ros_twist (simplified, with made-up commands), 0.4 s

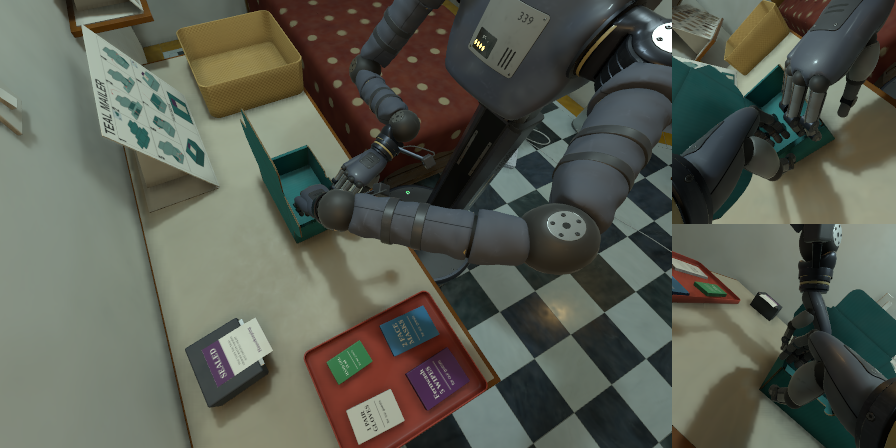R 454 21 876, 43 10 -90, 88 19 44, 45, tips 15 17 124, 21 76 125, 4 79 127, -13 77 121, -27 78 110. L 535 16 877, 0 0 -100, 8 100 0, 26, tips 15 -29 123, 21 -70 125, 4 -71 124, -12 -70 122, -28 -69 110. Camera 714 338 1513, -27 -39 -88, -85 52 3

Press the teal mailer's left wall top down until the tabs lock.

right_twist: {linear: {x: 0.000, y: 0.000, z: 0.000}, angular: {x: 0.00, y: 0.00, z: 0.00}}
right_gripper: {position: 0.030}
right_thumb: {thumb_x: 0.000, thumb_y: 0.000, thumb_z: 0.000}
right_index: {index_x: 0.000, index_y: 0.000, index_z: 0.000}
right_middle: {middle_x: 0.000, middle_y: -0.006, middle_z: -0.006}
right_ring: {ring_x: 0.000, ring_y: 0.000, ring_z: 0.000}
right_little: {little_x: 0.000, little_y: 0.000, little_z: 0.000}
left_twist: {linear: {x: 0.005, y: 0.063, z: 0.044}, angular: {x: -0.38, y: 0.03, z: 0.04}}
left_gripper: {position: 0.043}
left_thumb: {thumb_x: 0.000, thumb_y: 0.025, thumb_z: 0.004}
left_index: {index_x: 0.000, index_y: -0.013, index_z: 0.002}
left_middle: {middle_x: 0.000, middle_y: -0.017, middle_z: 0.002}
left_ring: {ring_x: 0.000, ring_y: -0.018, ring_z: 0.000}
left_little: {little_x: 0.000, little_y: -0.022, little_z: -0.002}
